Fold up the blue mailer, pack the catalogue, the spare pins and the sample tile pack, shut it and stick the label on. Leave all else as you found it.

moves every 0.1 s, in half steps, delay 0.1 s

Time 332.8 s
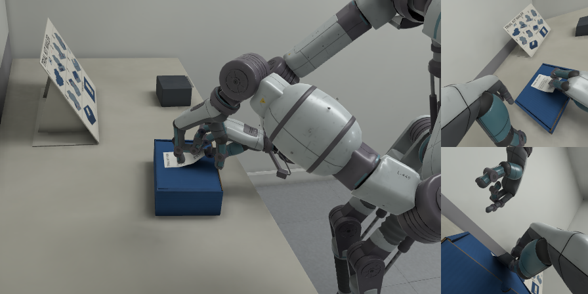C530 R504664526421559516439421492000t522550653i530566655m506567654e566652635 L504647483514599499594486470048t521489653i521395655m509446593e616628429

hold
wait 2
L488512538503518497500
L475524576506536495500
R499500502 L466532598508546494500
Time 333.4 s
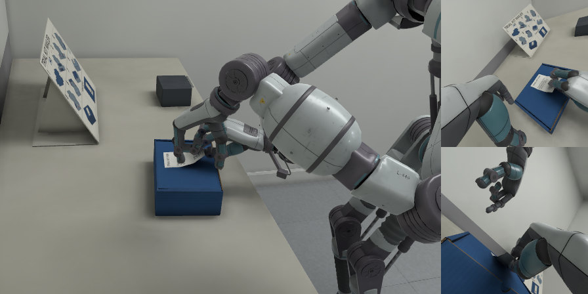C530 R504664525421559517439421492000t522550653i530566655m506567654e566652635 L503649488515599499592486462048t521489653i521395655m509446593e611630432

L466532596508546494500
L470534591507544496500
L473536582507540496500
L480542559507530498500
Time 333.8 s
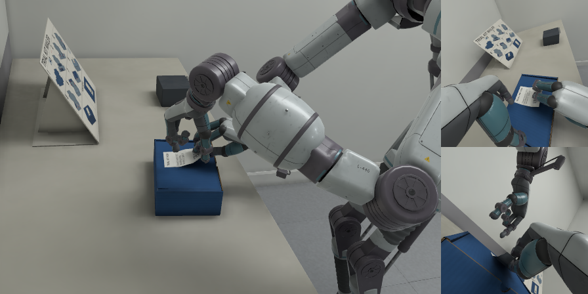C530 R504664526421559517439421492000t522550653i530566655m506567654e566652635 L496656507519598499574485435048t521489653i521395655m509446593e598633444

L489548536504518499500
L495550515502508501500
L498542506
L499526502
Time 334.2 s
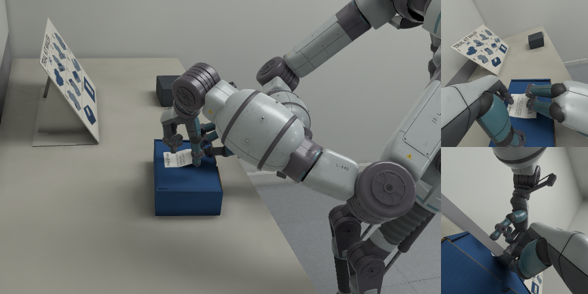C530 R504664526421559517439421492000t522550653i530566655m506567654e566652635 L494665514520598499566486426048t521489653i521395655m509446593e597636448

L500510500
R500500500 L500500500
hold
L500500500
